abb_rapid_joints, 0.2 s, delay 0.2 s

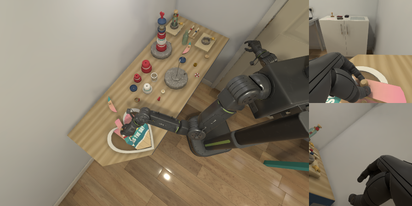R joints -14 19 -8 119 -10 -22 20, 500 -199 961, 71 2 -71, 70 17 70, 16, tips 13 20 104, 13 59 105, 6 37 62, -8 34 55, -18 33 50. L joints -20 24 68 90 -12 -68 108, 96 778 939, 33 57 -75, 87 -49 1, 4, tips 14 -28 104, 13 -53 105, 6 -37 56, -9 -35 50, -18 -34 45. Torso joints 820. Base. Camera -93 589 1792, 34 -4 -94, -21 -98 -3
T_ROB_R: MoveAbsJ [-13.9,18.9,-8.3,119.0,-9.8,-21.9,19.6], vmax, fine, tool0;
T_ROB_R: g_MoveTo 15.8;
T_ROB_R: Set_thumb [12.8,19.6,104.1];
T_ROB_R: Set_index [12.9,59.2,105.2];
T_ROB_R: Set_middle [5.6,36.8,62.3];
T_ROB_R: Set_ring [-8.0,33.8,55.1];
T_ROB_R: Set_little [-17.8,33.1,49.8];
T_ROB_L: MoveAbsJ [-19.7,24.3,68.5,89.5,-12.0,-67.9,107.6], vmax, fine, tool0;
T_ROB_L: g_MoveTo 4.3;
T_ROB_L: Set_thumb [14.0,-27.9,104.3];
T_ROB_L: Set_index [13.2,-52.9,104.8];
T_ROB_L: Set_middle [5.5,-36.7,56.3];
T_ROB_L: Set_ring [-8.7,-34.6,50.3];
T_ROB_L: Set_little [-17.8,-34.1,45.4];
Set_torso [819.6];
Set_base [0.0,0.0,0.0];

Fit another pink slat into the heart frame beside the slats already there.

T_ROB_R: MoveAbsJ [-13.9,18.9,-8.2,118.9,-9.8,-21.8,19.6], vmax, fine, tool0;
T_ROB_R: g_MoveTo 15.9;
T_ROB_R: Set_thumb [12.9,19.3,104.1];
T_ROB_R: Set_index [12.8,59.1,105.2];
T_ROB_R: Set_middle [5.5,36.9,62.7];
T_ROB_R: Set_little [-17.6,33.1,50.6];
T_ROB_L: MoveAbsJ [-10.8,33.6,68.8,65.4,-26.5,-69.7,124.2], vmax, fine, tool0;
T_ROB_L: g_MoveTo 0.0;
T_ROB_L: Set_thumb [14.0,-34.4,102.8];
T_ROB_L: Set_index [14.2,-45.4,103.3];
T_ROB_L: Set_middle [5.5,-37.2,54.8];
T_ROB_L: Set_ring [-8.7,-35.6,49.4];
T_ROB_L: Set_little [-17.8,-34.1,44.4];
Set_base [-0.1,0.2,0.0];
